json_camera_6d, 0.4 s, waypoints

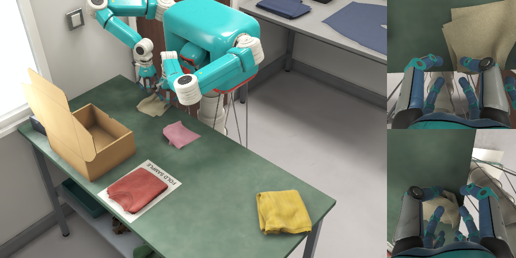R -213 -197 2106, 6 81 59, 100 -8 1, 42, tips 0 -28 123, 28 0 123, 0 28 123, -28 0 123. L -118 -140 2035, -5 77 64, -100 -3 -5, 42, tips 0 28 123, 28 0 123, 0 -28 123, -28 0 123. Base. Camera 1257, -3 -76 -64
{"right": {"position": [-0.213, -0.197, 2.106], "rotation": [-0.049, -0.586, 0.809, 0.997, -0.077, 0.005], "gripper": 0.042, "thumb": [0.000, -0.028, 0.123], "index": [0.028, 0.000, 0.123], "middle": [0.000, 0.028, 0.123], "ring": [-0.028, 0.000, 0.123]}, "left": {"position": [-0.118, -0.140, 2.035], "rotation": [0.019, 0.643, -0.766, -0.998, -0.028, -0.048], "gripper": 0.042, "thumb": [0.000, 0.028, 0.123], "index": [0.028, 0.000, 0.123], "middle": [0.000, -0.028, 0.123], "ring": [-0.028, 0.000, 0.123]}, "base": [0.000, 0.000, 0.000]}

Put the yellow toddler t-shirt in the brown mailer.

{"right": {"position": [-0.248, -0.236, 2.066], "rotation": [-0.043, -0.624, 0.780, 0.998, -0.061, 0.006], "gripper": 0.043, "thumb": [0.000, -0.028, 0.123], "index": [0.028, 0.000, 0.123], "middle": [0.000, 0.028, 0.123], "ring": [-0.027, 0.000, 0.123]}, "left": {"position": [-0.113, -0.160, 1.970], "rotation": [0.019, 0.649, -0.761, -1.000, 0.014, -0.013], "gripper": 0.042, "thumb": [0.000, 0.028, 0.123], "index": [0.029, 0.000, 0.123], "middle": [0.000, -0.028, 0.123], "ring": [-0.028, 0.000, 0.123]}, "base": [0.000, 0.000, -0.001]}
